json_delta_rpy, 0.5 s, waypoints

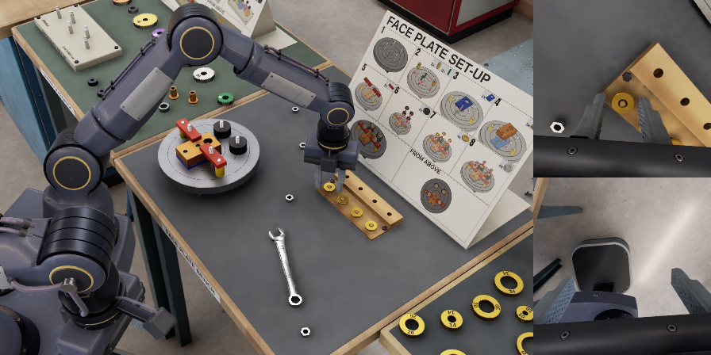R 399 -198 310, 0 0 -100, 0 -100 0, 110. L 498 469 27, 0 0 -100, 100 10 0, 36. Base. Camera 728 -518 1046, -25 66 -70, 94 35 -1

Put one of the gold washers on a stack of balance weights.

{"right": {"position": {"x": -0.1, "y": 0.0, "z": 0.1}}, "left": {"position": {"x": 0.3, "y": -0.6, "z": 0.0}, "rotation": {"roll": 0.0, "pitch": -0.1, "yaw": 0.0}, "grip": 0.02}}
